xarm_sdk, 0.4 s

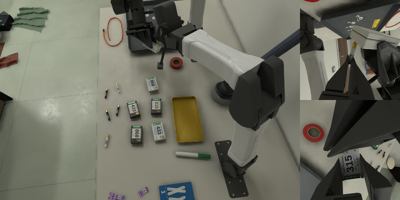R 290 -212 940, -8 66 -74, 46 69 56, 44. L 246 -227 972, -13 -86 -49, 91 -30 28, 7. Camera 355 299 1477, -3 -42 -90, -99 12 -2
right.set_servo_cartesian([290.1, -211.9, 940.4, 142.8, -21.2, 161.7])
right.set_gripper_position(501)
left.set_servo_cartesian([245.9, -227.3, 972.2, 150.4, 56.1, 46.8])
left.set_gripper_position(81)

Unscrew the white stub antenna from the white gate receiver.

right.set_servo_cartesian([283.4, -216.3, 935.8, 141.4, -28.2, 153.9])
right.set_gripper_position(387)
left.set_servo_cartesian([240.4, -227.5, 971.2, 139.0, 56.6, 45.1])
left.set_gripper_position(0)
